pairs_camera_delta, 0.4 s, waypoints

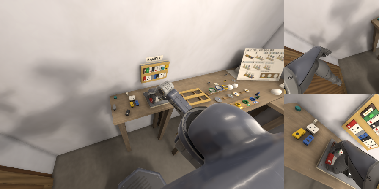R 74 42 727, 0 71 71, -34 -66 67, 40, tips 14 19 124, 24 74 125, 6 74 126, -10 42 56, -22 42 51. L -468 172 212, 0 71 70, 57 58 -59, 96, tips 15 12 123, 21 -106 124, 4 -106 125, -13 -107 122, -28 -104 102. Base. Head -35 45. Camera 587, 0 -71 -70

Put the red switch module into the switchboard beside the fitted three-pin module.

R: position x=+0 y=+2 z=+2 rotation rx=+0.0 ry=+0.1 rz=-0.1 grip=+9 thumb thumb_x=+0 thumb_y=-5 thumb_z=+0 index index_x=+0 index_y=+6 index_z=+0 middle middle_x=+0 middle_y=+5 middle_z=+0 ring ring_x=+0 ring_y=+0 ring_z=+1 little little_x=+1 little_y=+0 little_z=+1 | L: position x=+0 y=+0 z=+0 | base forward=+0 left=+0 turn_left=+0.0
